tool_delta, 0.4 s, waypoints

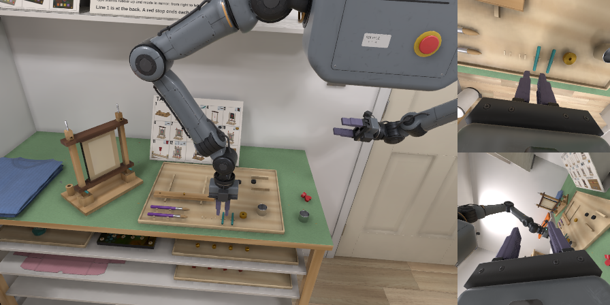R 442 487 1010, -99 -10 -3, -10 86 50, 56. L 14 724 791, 0 100 0, 100 0 -5, 18. Base. Camera 1593, 3 52 85, 100 -5 0

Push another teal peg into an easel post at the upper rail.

R500500500500500500500 L499502550499499501500 B500500500
